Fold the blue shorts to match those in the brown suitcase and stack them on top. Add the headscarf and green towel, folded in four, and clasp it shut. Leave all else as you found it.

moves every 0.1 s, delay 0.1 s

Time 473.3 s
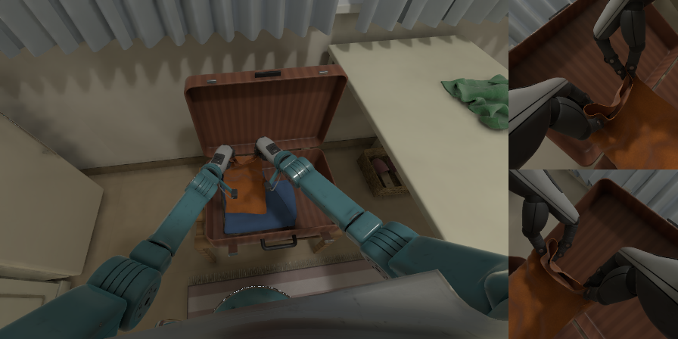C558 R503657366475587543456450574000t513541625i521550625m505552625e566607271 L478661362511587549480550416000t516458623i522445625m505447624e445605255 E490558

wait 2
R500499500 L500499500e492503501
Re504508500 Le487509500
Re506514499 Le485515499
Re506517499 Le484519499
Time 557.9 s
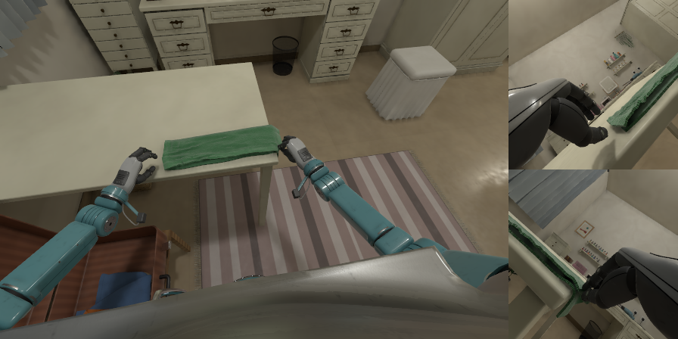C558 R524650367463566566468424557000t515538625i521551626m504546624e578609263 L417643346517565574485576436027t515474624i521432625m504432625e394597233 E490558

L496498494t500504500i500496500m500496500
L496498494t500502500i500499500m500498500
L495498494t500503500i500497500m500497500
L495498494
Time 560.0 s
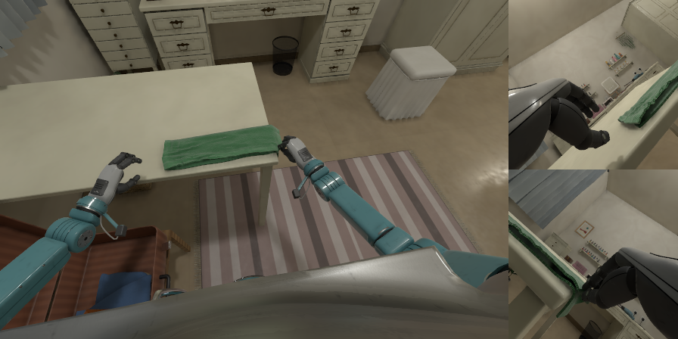C558 R525650367463566566468424557000t515538624i521551626m505547624e578609263 L411637336517565574485576436037t515479624i521427626m504427625e388592223 E490558

R507498494t499500500m498507501
R507499494500500500500t500494500i499509499m498512501
R507498495t500496500i499506499m499507501
R508498495t500492500i499510499m500508500
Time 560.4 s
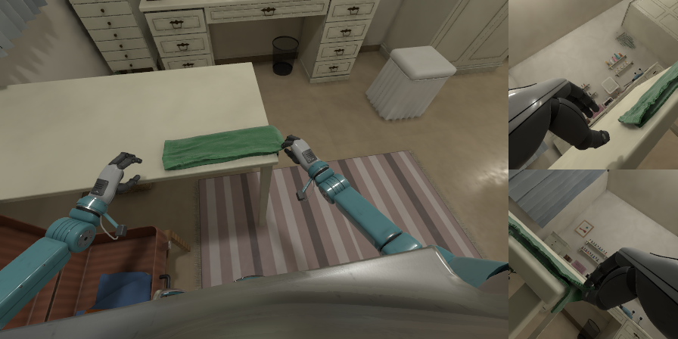C558 R528649365464566566468425558003t515537624i521556625m504556625e581608260 L411637336517565574485576436037t515479624i521427626m504427625e388592223 E490558

R507498494t500497500i500503500m500502500
R507499494t500493500i500506501m500506500
R507498494t500496500i500502501m500503500
R507498494t500491500i500508500m500508500
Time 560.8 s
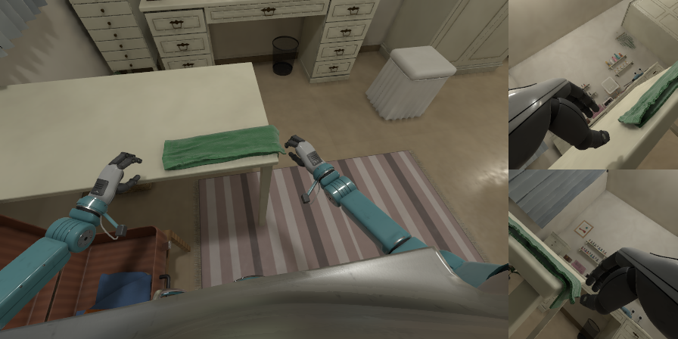C558 R531648362464566566468425558019t515530624i521564625m504564625e585608257 L411637336517565574485576436037t515479624i521427626m504427625e388592223 E490558

R506499494t500497500i500502500m500502500
R506498494t500494500i500506500m500506500
R507498494t500497500i500502500m500503500
R507499494t500496500i500504500m500504500
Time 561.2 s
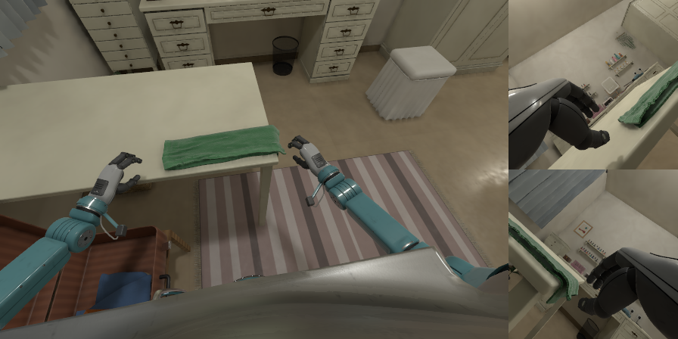C558 R534647360464566566468425558029t515525624i521569625m504569625e587607255 L411637336517565574485576436037t515479624i521427626m504427625e388592223 E490558

R506499495
R504499497
hold
hold
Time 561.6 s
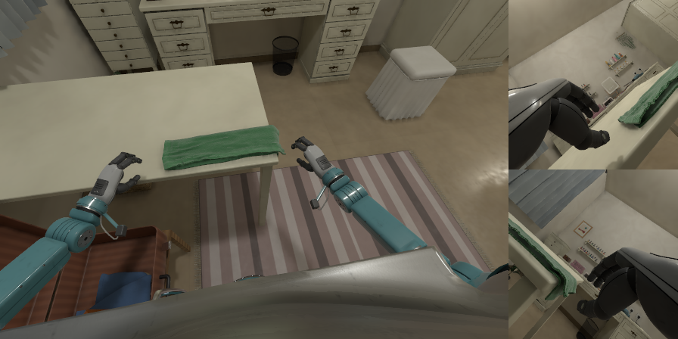C558 R536647357464566566468425558037t515521624i521573625m504573625e589607252 L411637336517565574485576436037t515479624i521427626m504427625e388592223 E490558

hold
hold
R498489498496496497500t501497500i500503500m500503500 L499491495500498500500
R495478496491491494500 L498482490499497500500
R494474495489489492500t500494500i500506500m500506500 L497477488499497500500
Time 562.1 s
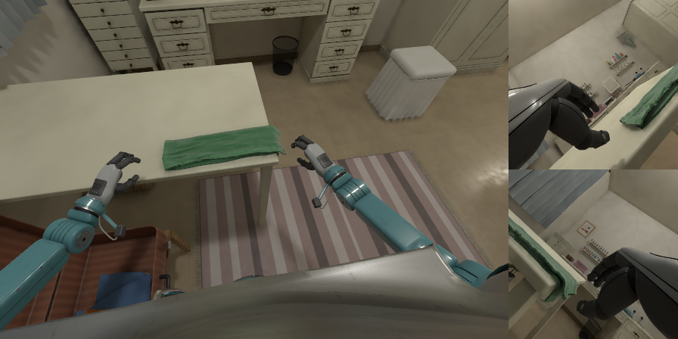C558 R535642357463571560462430560041t515519624i521575625m504575625e596603255 L411633334516566574486575436037t515479624i521427626m504427625e388592219 E490558

R493475495488489492500t500497500i500502500m500503500 L497477489499497500500
R493476495488489492500t500494500i500505500m500506500 L497478490499496500500
R493479494489489492500t500497500i500502500m500502500 L497479490499496500500
R491486493491488491500t500495500i500505500m500505500 L498481491499497500500
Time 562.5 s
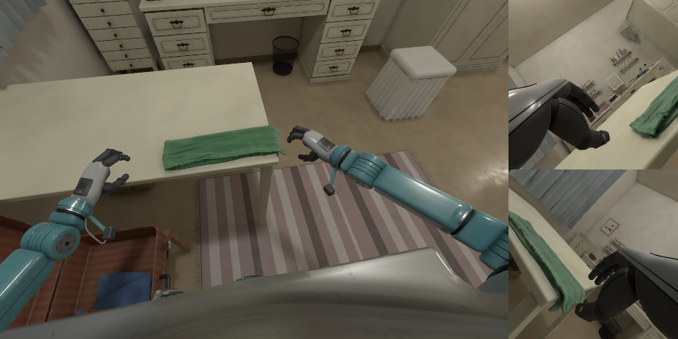C558 R533634354464583543446444563050t515515624i521579625m504580625e608591265 L409625330512567573489574434037t515479624i521427626m504427625e389592212 E490558

R489492494492487490500t500498500i500502500m500502500 L498484492499497500500
R488495495493487489500t500496500i500504500m500504500 L497485492499496500500
R488496494493488489500t500498500i500502500m500502500 L497485492499496500500
R488496493493488490500t500496500i500504500m500504500 L498485492499497500500
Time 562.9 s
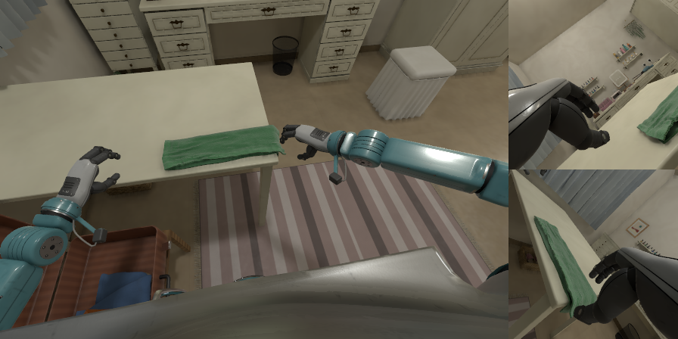C558 R527630350473593526426463556058t515510624i521583625m504584625e614570285 L408617326508568572493573432037t515479624i521427626m504427625e396595203 E490558

R487496494493487490500t500498500i500502500m500501500 L498485492499497500500
R487495494494487489500t500496500i500504500m500503500 L498485493499496500500
R487495494494487489500t500498500i500502500 L498485492499496500500
R486496493493487489500t500496500i500504500m500504500 L498485492499497500500
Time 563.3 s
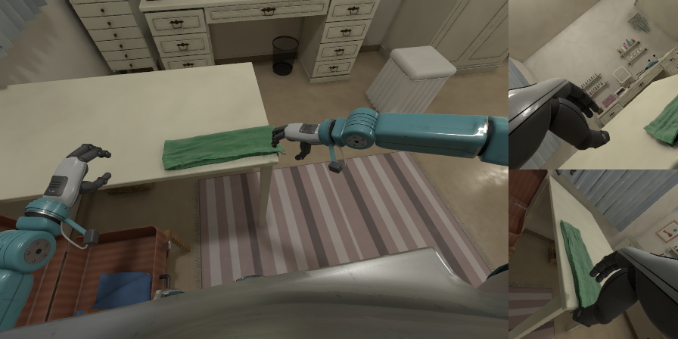C558 R523629347484598513412480543064t515507624i521587625m504586625e609558298 L407610322504570572497572430037t515479624i521427626m504427625e402598199 E490558

R486496494493488489500t500498500i500501500m501502500 L497485492499497500500
R486495494493488490500t500496500i500503500m501503500 L497485493499496500500e515507495
R487496494493488491500 L498486493499496500500e515507496
R492497496496493494500m500502500 L499491495e509504498
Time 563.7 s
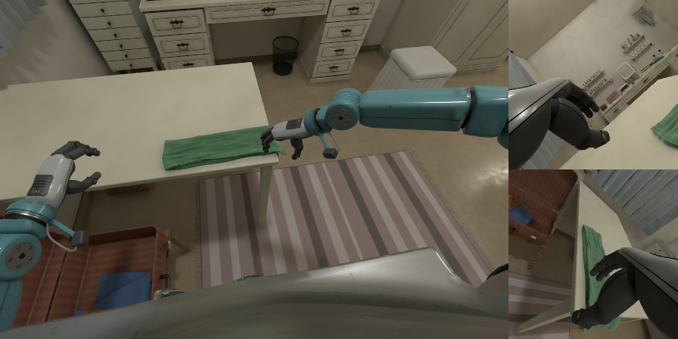C558 R518627345496600503405496529070t515504624i521589625m504589625e603554304 L406605319501571571500571429037t515479624i521427626m504427625e406599198 E490558

Ri500501500
hold
hold
B501500501
B504497508
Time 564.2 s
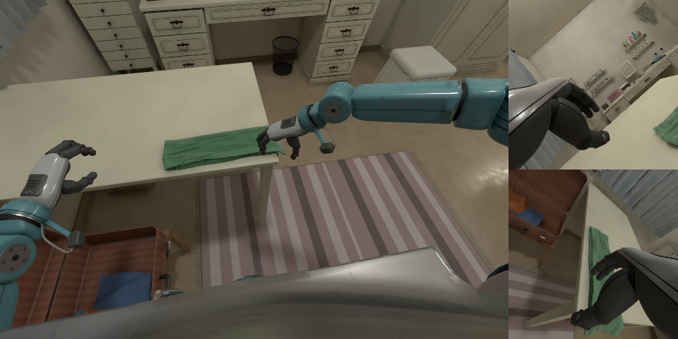C558 R517627344500600501403500526073t515503624i521590625m504590625e599553307 L405603318500571570501570429037t515479624i521427626m504427625e408600197 E490558

B509492522
R500501501 L501500501 B516486537
R500501501 B522481550
B526478560
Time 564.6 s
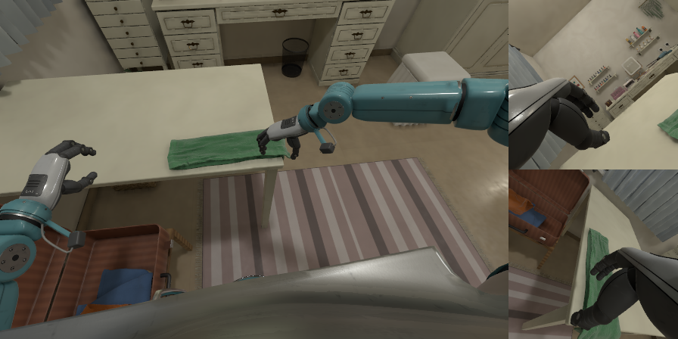C558 R517627344500600501403500526073t515503624i521590625m504590625e599553307 L405603318500571571501571429037t515479624i521427626m504427625e408600197 E490558

B529477566
B530476569
B530476568
B527477563
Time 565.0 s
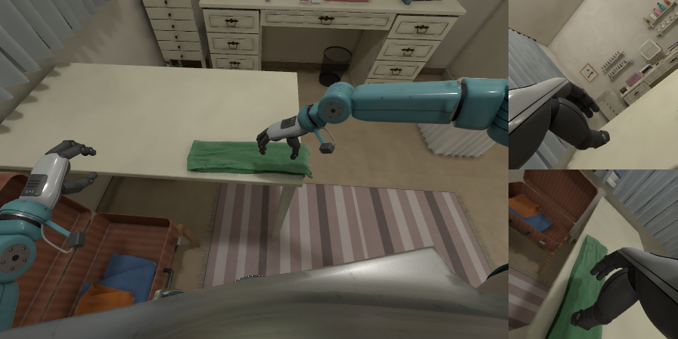C558 R517627344500600500403500526073t515503624i521590625m504590625e598553311 L405603318500571570501570429037t515479624i521427626m504427625e410600196 E490558

R500500500500499500500 B524480555
B519484544
R499500499500500500500 B513489531
R500500499 B506495515
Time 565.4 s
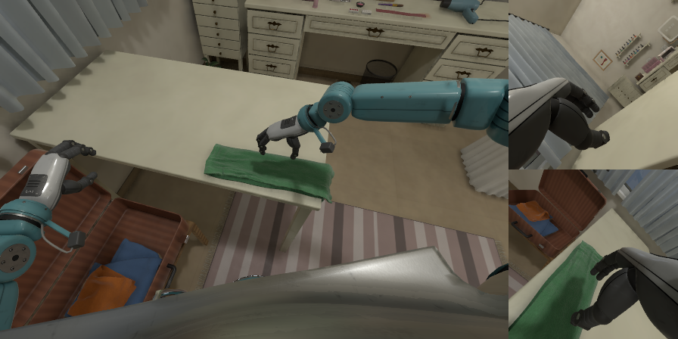C558 R517627344500600500403500525073t515503624i521590625m504590625e599553308 L405603318500571570501570429037t515479624i521427626m504427625e408600196 E490558

hold
hold
hold
hold
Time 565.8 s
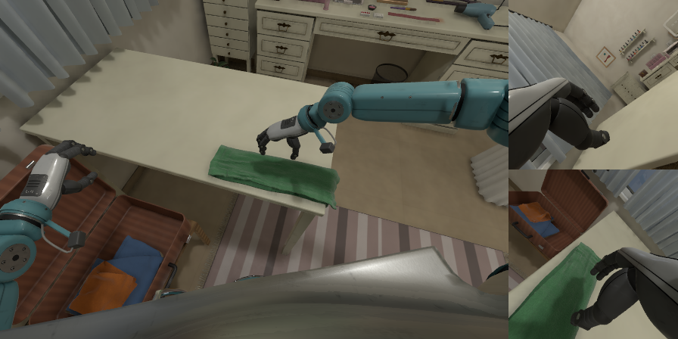C558 R517627344500600500403500525073t515503624i521590625m504590625e599553307 L405603318500571570501570429037t515479624i521427626m504427625e408600197 E490558

hold
hold
R500510500
R499520501
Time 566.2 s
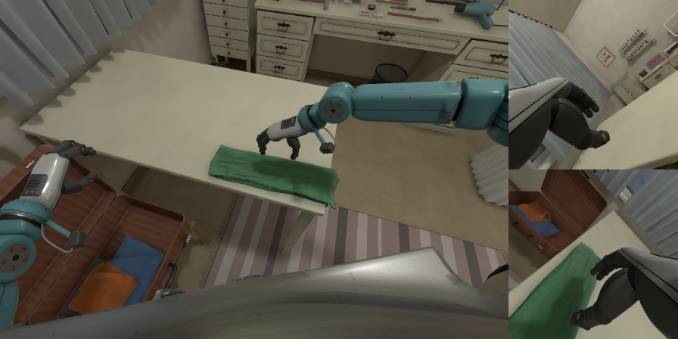C558 R517627344500600500403500525073t515503624i521590625m504590625e599554307 L405603318500571570501570429037t515479624i521427626m504427625e408600197 E490558

R499524501
R499523501
R500523500
R499524501
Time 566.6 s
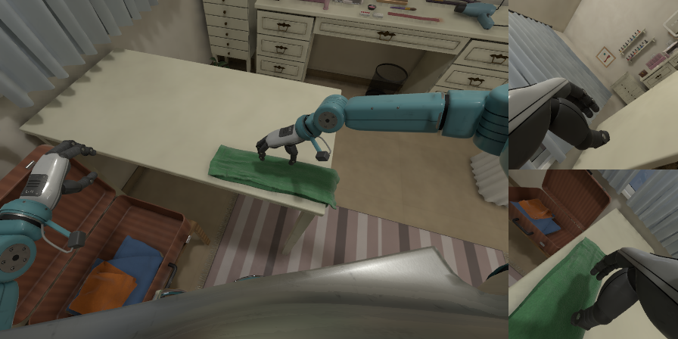C558 R517637344500600500403500525073t515503624i521590625m504590625e596559307 L405603318500571570501570429037t515479624i521427626m504427625e408600197 E490558

R500524501
R499522501
R500514500
hold
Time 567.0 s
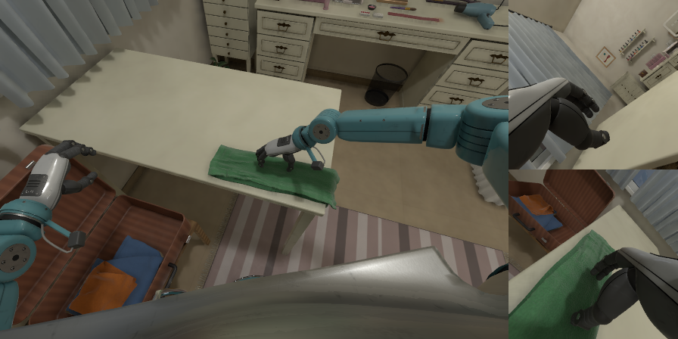C558 R516646344500600500403500525073t515503624i521590625m504590625e593564307 L405603318500571570501570429037t515479624i521427626m504427625e408600197 E490558

hold
hold
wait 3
R500500499
hold
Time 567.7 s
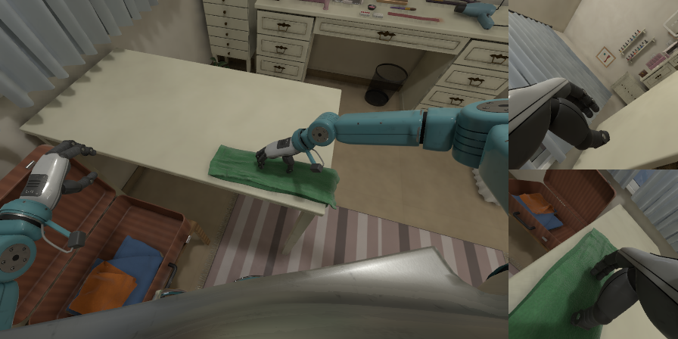C558 R516647344500600500403500525073t515503624i521590625m504590625e593564307 L405603318500571570501570429037t515479624i521427626m504427625e408600197 E490558

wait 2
R500501500
R500502500
R499503500
R500503500
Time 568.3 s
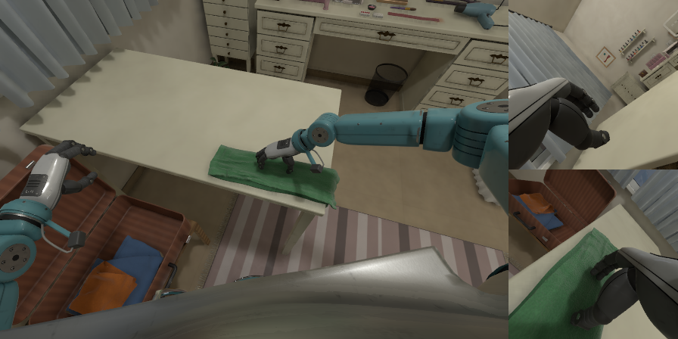C558 R516648344500600500403500525073t515503624i521590625m504590625e593565307 L405603318500571570501570429037t515479624i521427626m504427625e408600197 E490558

R500503500
R500503500
R500503500
R500503500
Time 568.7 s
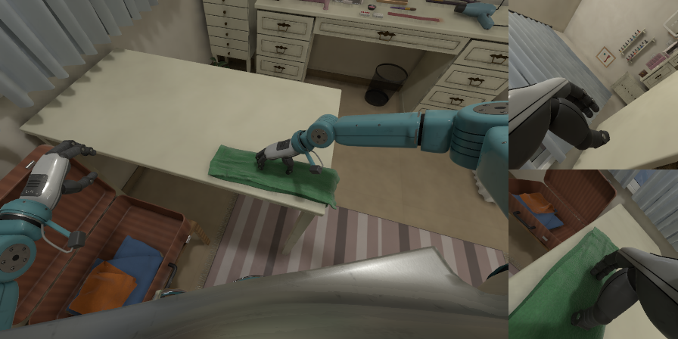C558 R516649344500600500403500525073t515503624i521590625m504590625e592566307 L405603318500571570501570429037t515479624i521427626m504427625e408600197 E490558

R500503500
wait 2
Rt500503500i500498500m500498500
Rt501509500i500495500
R501502500t501517500i500490500m500495500
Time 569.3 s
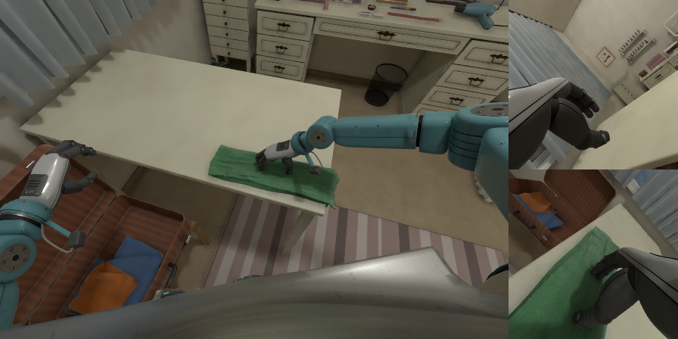C558 R516650344500600500403500525071t515503624i521590625m504590625e592566307 L405603318500571570501570429037t515479624i521427626m504427625e408600197 E490558

R501503500t501520499i500487500m500493500
Rt500513500i500491500m500493500
Ri500494500m500493500
Rt500502500i500496500m500495500
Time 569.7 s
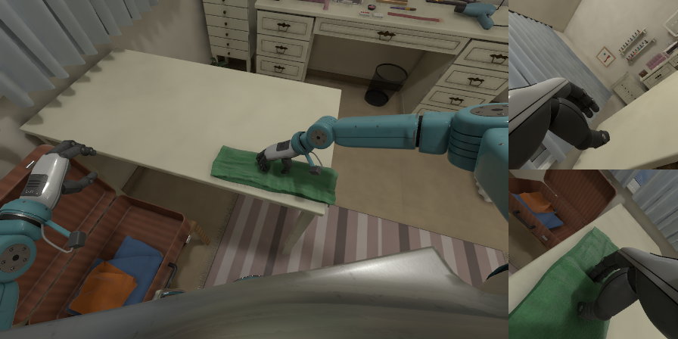C558 R516650344500600500403499525046t515520624i521579625m504583625e592566307 L405603318500571570501570429037t515479624i521427626m504427625e408600197 E490558

Rt500498500i500499500m500498500
Rt500492500i500504500m500503500
Rt500489500i500508500m500505500
Rt500488500i500508500m500505500
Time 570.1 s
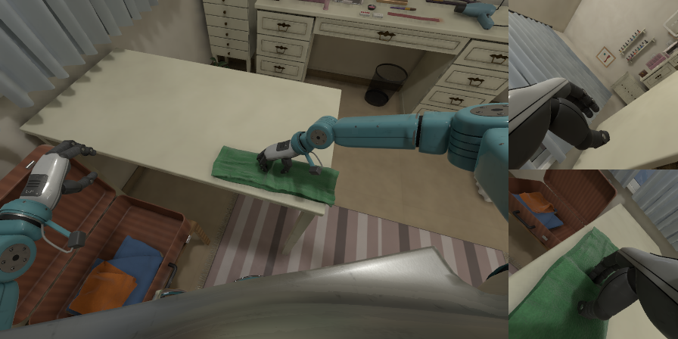C558 R516650344500600500403499525048t515517624i521579625m504581625e592566307 L405603318500571570501570429037t515479624i521427626m504427625e408600197 E490558

Rt500490500i500507500m500505501
Rt500492500i500505500
R500503500
Rt500501500i500498500m500498500
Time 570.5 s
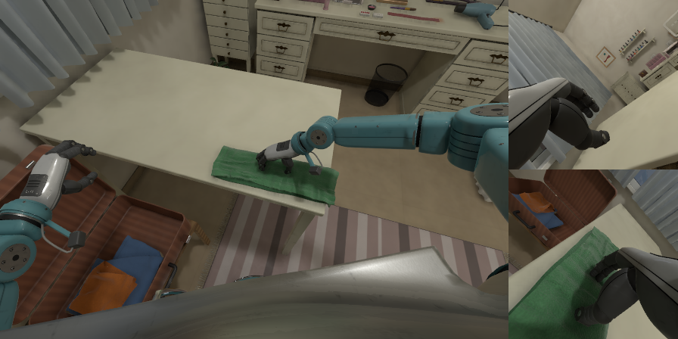C558 R516650344500600500403500525064t515507624i521586625m504586625e592566307 L405603318500571570501570429037t515479624i521427626m504427625e408600197 E490558

Rt500511500i500494500m500497500
Rt501525498i500486499m500493499
R501503499t502536493i499479497m500489498
Rt502531493i499480497m500488498
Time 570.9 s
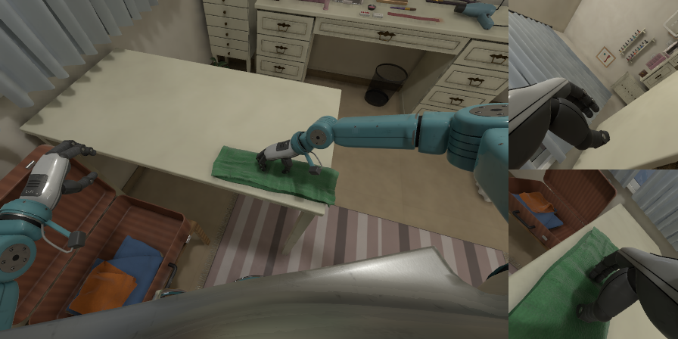C558 R516650344500600501403499525036t516526623i521575625m504579624e592566307 L405603318500571570501570429037t515479624i521427626m504427625e408600197 E490558

Rt501517496m500489499
Rt500500501i500495500
R501502500t499496502i500498500m500496501
R501503500t499494503i501499501
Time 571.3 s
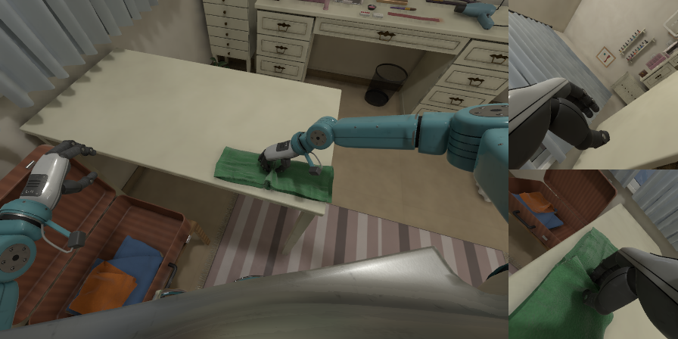C558 R516650344499600500403499525016t516537621i520566624m504570624e592566307 L405603318500571570501570429037t515479624i521427626m504427625e408600197 E490558

Rt499494503i500500501m500498501
Rt499494502i500501501
Rt499492502i500504501m500501501
Rt499486502i500508501m500506501
Rt500483502i501511501m500508501
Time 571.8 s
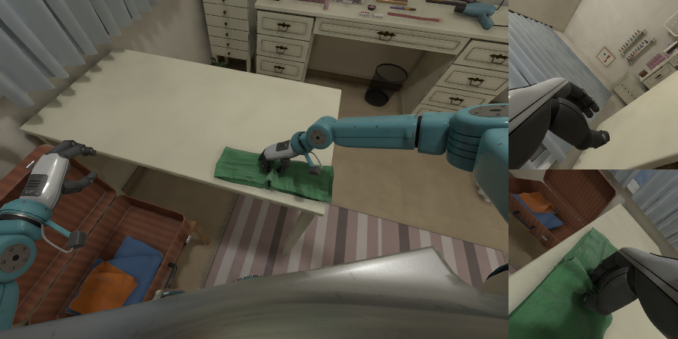C558 R516650344499600501403499525023t515531623i521568625m504570625e592566307 L405603318500571570501570429037t515479624i521427626m504427625e408600197 E490558

Rt500484501i501511500m500508500
Rt500485501i501509500m500507500
Rt500488500i500507500m500505500
Rt500489501m499504501
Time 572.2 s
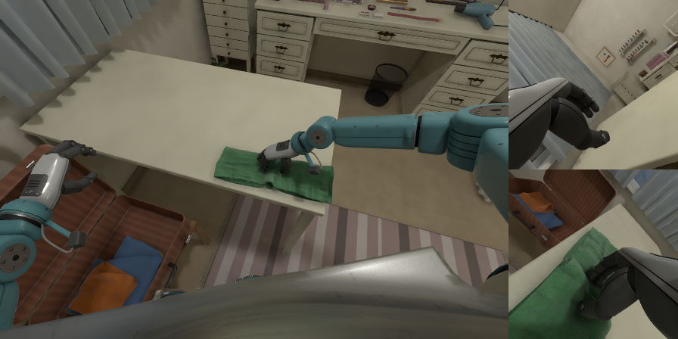C558 R516650345500600501403499525045t515518624i521578625m504578625e592566307 L405603318500571570501570429037t515479624i521427626m504427625e408600197 E490558

Rt500497501i500500501m500499501
R501503499t500507500i500497500m500499500
Rt501521497i500489499m500495499
R501504499t502534491i499480496m500490498
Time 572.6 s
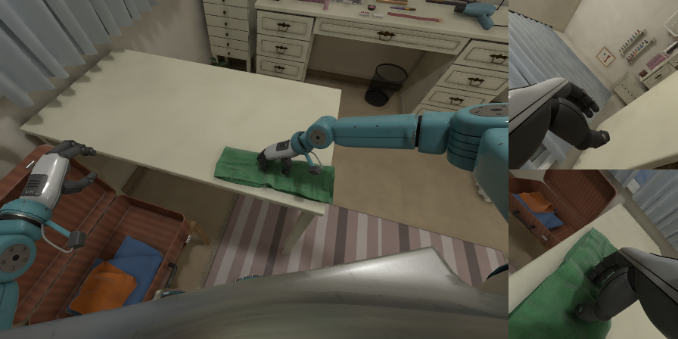C558 R516650344500600501403500525046t515517624i521577625m504578625e592566307 L405603318500571570501570429037t515479624i521427626m504427625e408600197 E490558

Rt504538487i499476494m500487497
Rt503525491m500488498
Rt501511497i500488497m500493499
Rt500504500i500492499m500497501
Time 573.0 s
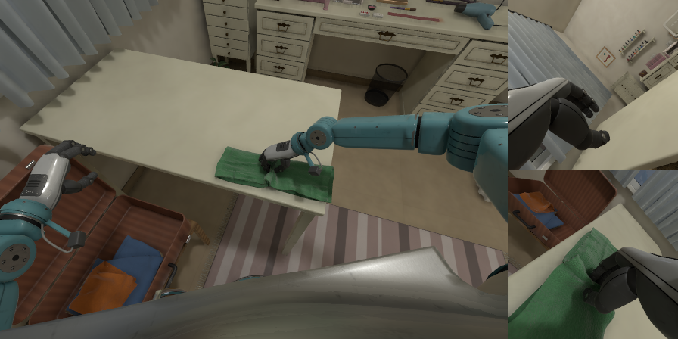C558 R516650344499600500403499525009t516541620i521565624m504566624e592566307 L405603318500571570501570429037t515479624i521427626m504427625e408600197 E490558

R501503500t500500501i500495500
Rt500498502i500496500
Rt499498501
Rt499496502i500498500m500499501
Rt499491502i500501500m500501501
Rt499488503i500503501
R502503499t499489502i500504501m500502501
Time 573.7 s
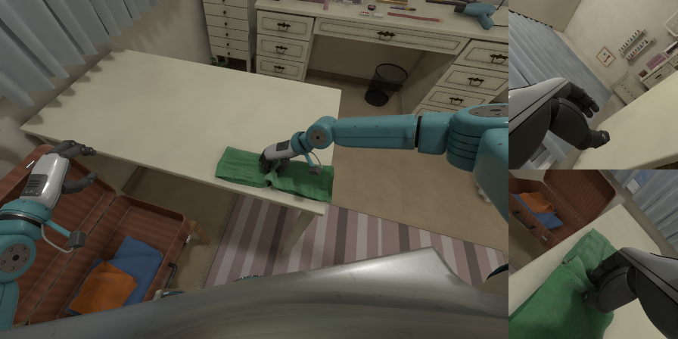C558 R516650344499600501403499525016t516534623i521564625m504566625e592566307 L405603318500571570501570429037t515479624i521427626m504427625e408600197 E490558

Rt499489502
Rt500490501i501504500
Rt500491501i501504500m500502500
Rt500497501i501500500m500499500
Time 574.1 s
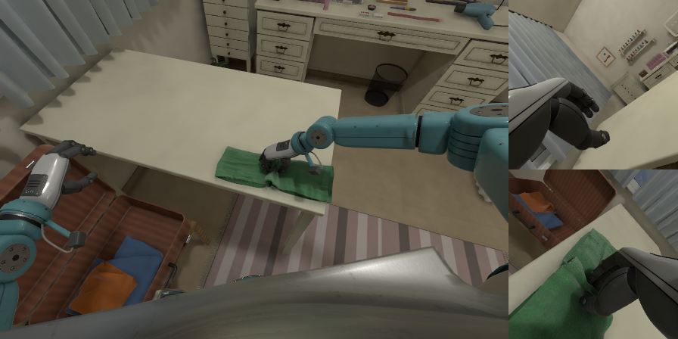C558 R516650344500600501403499525025t515527624i521567625m504567625e592566307 L405603318500571570501570429037t515479624i521427626m504427625e408600197 E490558

R501503499t501507499i500495499m500498499
Rt502520495i499487497m500493498
Rt503532488i499480493m500490496
Rt504531486i499480492m500489496
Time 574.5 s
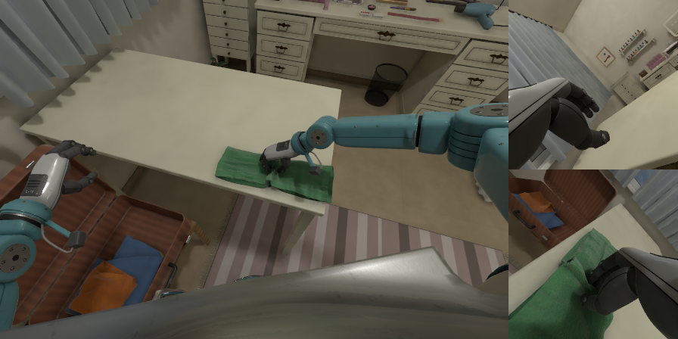C558 R516650344500600500403500525010t516537622i521560624m504562624e592566307 L405603318500571570501570429037t515479624i521427626m504427625e408600197 E490558

Rt504528486i499481492m500490497
R500503500t503526487
Rt503524489i499483493
R501503500t502520492i499485495m501493498
Rt502515495i499488497m501495499
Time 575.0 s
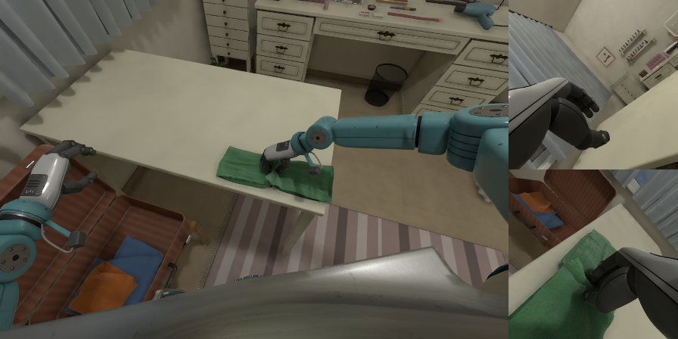C558 R516650344499600500403499525008t516538623i521560625m504561624e592566307 L405603318500571570501570429037t515479624i521427626m504427625e408600197 E490558

hold
Rt502520492i499485495m500493498
Rt503525489i499482492m500491496
Rt504532484i499477490m500488495
Rt505533483i500477489
hold
Ri497476489m501488495
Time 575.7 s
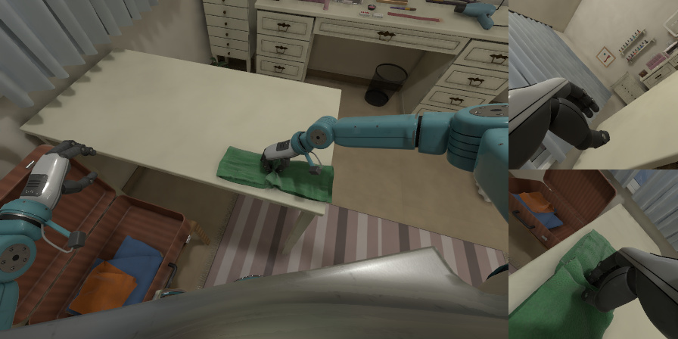C558 R516650344499600501403499525006t516538623i522559625m504560624e592566307 L405603318500571570501570429037t515479624i521427626m504427625e408600197 E490558

Rt504534483
Rt505534482m501487494
R501503499i499475488
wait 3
R501497500m500487494
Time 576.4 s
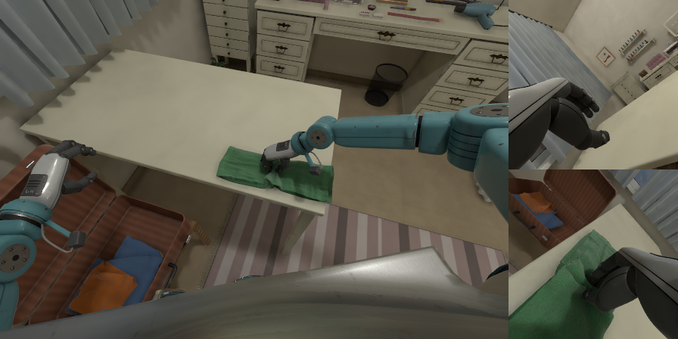C558 R516650344499600500403499525006t515538623i520559625m505559625e592566307 L405603318500571570501570429037t515479624i521427626m504427625e408600197 E490558

R501494500
R501492500
R500491500
R500490500t505534482
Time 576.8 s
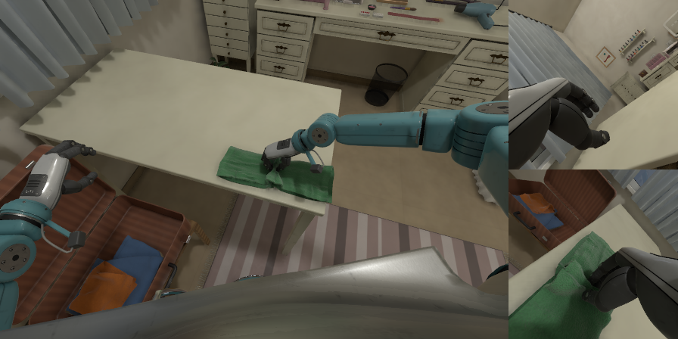C558 R517647344500600500403500525006t515538623i520559625m504559625e593565306 L405603318500571570501570429037t515479624i521427626m504427625e408600197 E490558

R500489500
R500489500
R500489500499500499500
R500489501
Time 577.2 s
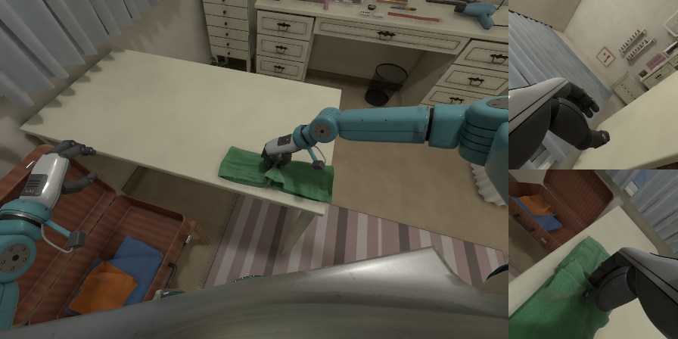C558 R517642344500600500403500525006t515538623i520559625m504559625e595562307 L405603318500571570501570429037t515479624i521427626m504427625e408600197 E490558

R500489500
R500490500
R500490500
R500490500
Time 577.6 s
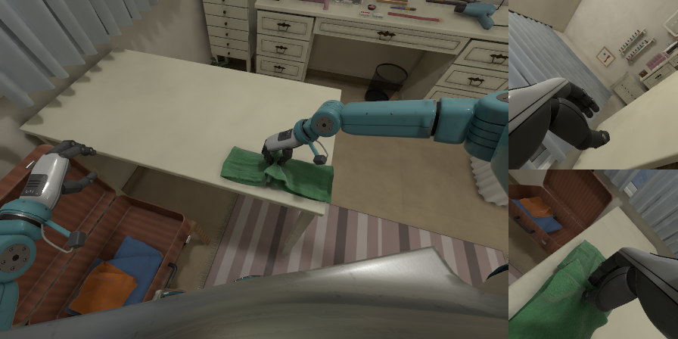C558 R516638344501600500403501525006t515538623i520559625m504559625e596560307 L405603318500571570501570429037t515479624i521427626m504427625e408600197 E490558

R500490500
hold
R500498500
R500500500
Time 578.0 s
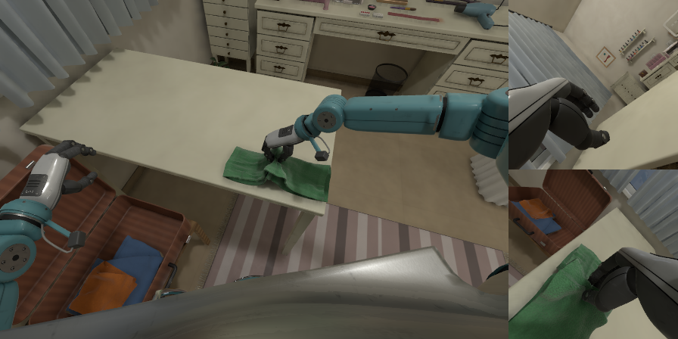C558 R517635344501600500403501525006t515538623i520559625m504559625e597559307 L405603318500571570501570429037t515479624i521427626m504427625e408600197 E490558

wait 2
R500492500
R500484500
R500480500e504488501
R500481500e504488501
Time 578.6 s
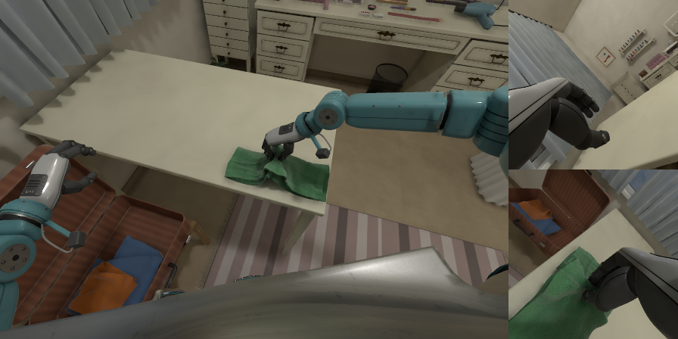C558 R517631344501600499403501525006t515538623i520559625m504559625e598556307 L405603318500571570501570429037t515479624i521427626m504427625e408600197 E490558

R500481501500500500500e503489501
R500481500
R499481500
R499481500
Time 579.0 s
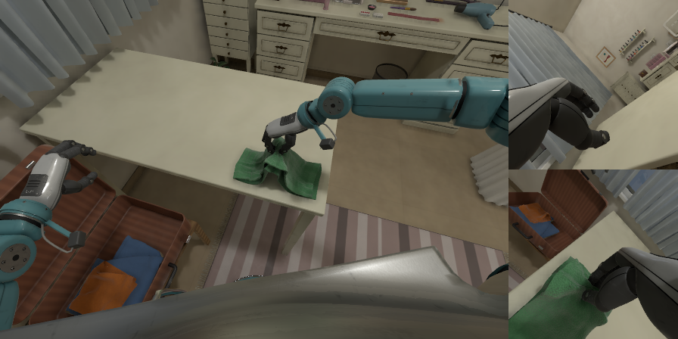C558 R516623344500600500403500525006t515538623i520559625m504559625e600552307 L405603318500571570501570429037t515479624i521427626m504427625e408600197 E490558

R500480501
R500480500
R500481500
R500481500
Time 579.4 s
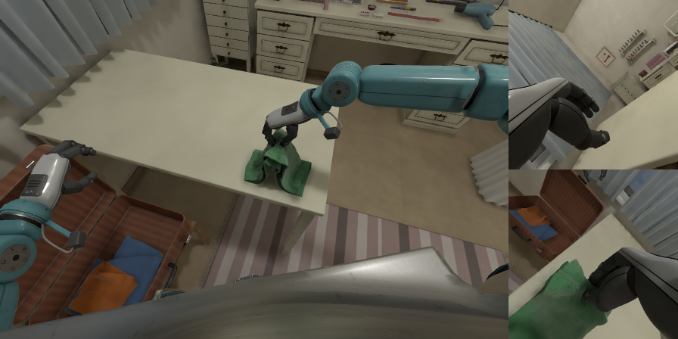C558 R516615344500600500403500525006t515538623i520559625m504559625e601549307 L405603318500571570501570429037t515479624i521427626m504427625e408600197 E490558

R500481500
R500481500
R500481500
R500481500
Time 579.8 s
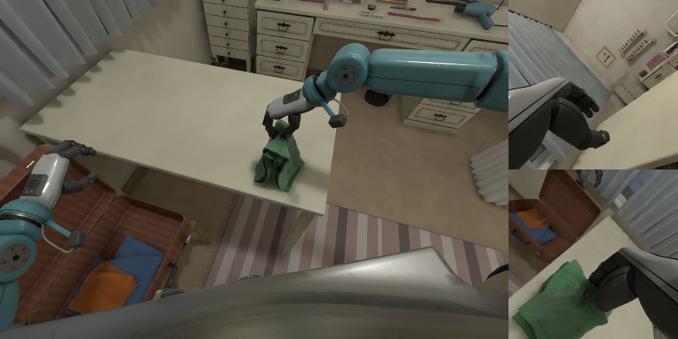C558 R516607344500600500403500525006t515538623i520559625m504559625e602546307 L405603318500571570501570429037t515479624i521427626m504427625e408600197 E490558

R499480501
R500482500500500500500e500489501
R500489500
hold
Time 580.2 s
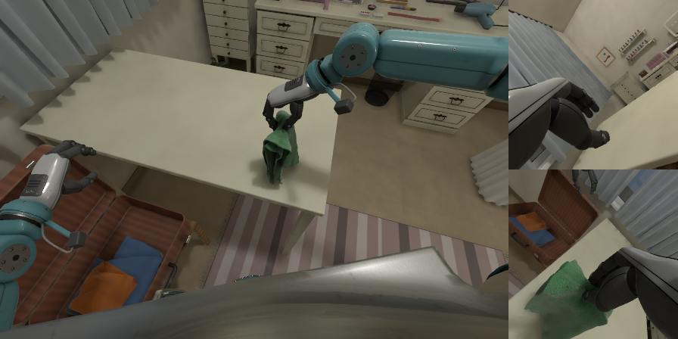C558 R516598344500600500403500525006t515538623i520559625m504559625e603541306 L405603318500571570501570429037t515479624i521427626m504427625e408600197 E490558

R500500500
hold
hold
hold
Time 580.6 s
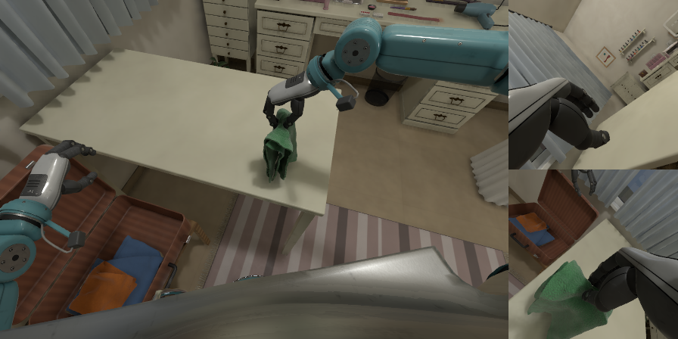C558 R516598344500600500403500525006t515538623i520559625m504559625e603541306 L405603318500571570501570429037t515479624i521427626m504427625e408600197 E490558

hold
hold
hold
hold
